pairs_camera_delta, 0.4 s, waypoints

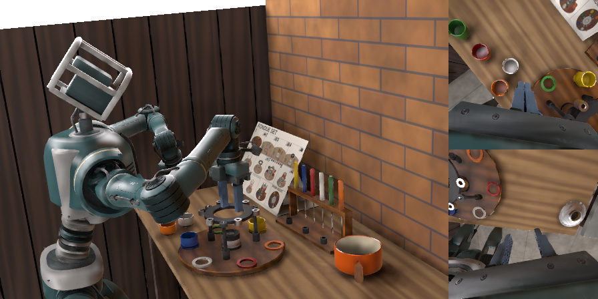R 19 145 1447, 7 96 26, 65 15 -75, 46. L -139 136 1933, 26 79 56, 86 7 -50, 1. Base. Camera 803, -8 -96 -27

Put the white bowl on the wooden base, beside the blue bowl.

R: position x=+0 y=+0 z=+0 | L: position x=-3 y=+11 z=+17 rotation rx=-0.2 ry=-2.4 rz=-0.7 grip=+42 | base forward=+0 left=+0 turn_left=+0.0
